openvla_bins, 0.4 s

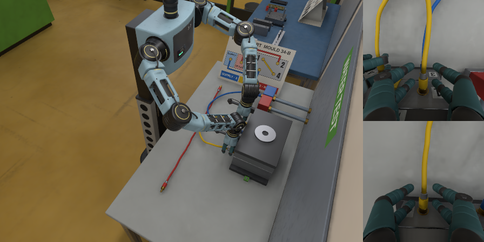R 246 144 1306, 0 64 77, 42 -70 58, 35, tips 18 -26 131, 19 25 131, -19 25 131, -19 -25 131. L 312 0 1328, -2 63 78, 46 -68 56, 34, tips 18 25 131, 19 -25 131, -19 -25 131, -19 25 131. Base. Camera 1981, -1 -64 -77

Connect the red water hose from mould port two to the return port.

107 114 99 128 143 146 78 128 128 128 128 128 128 128 128 128 128 128 128 120 92 121 128 114 110 77 128 128 128 128 128 128 128 128 128 128 128 128 128 128 128
